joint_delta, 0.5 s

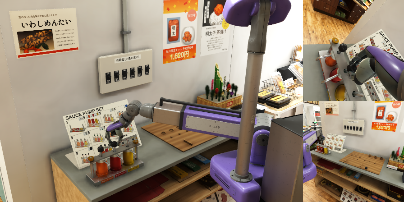R joints -52 94 111 1 -57 -2, 471 562 172, 1 0 -100, 60 80 0, 21, tips 13 28 121, 24 63 123, 7 65 122, -8 29 64, -17 31 56. Torso joints 630. Base. Camera -859 899 925, 86 -35 -36, -38 -92 0

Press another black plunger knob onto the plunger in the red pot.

R500503500500497500485t505526489i498486496m499487495r500501499l500500501 B500500500
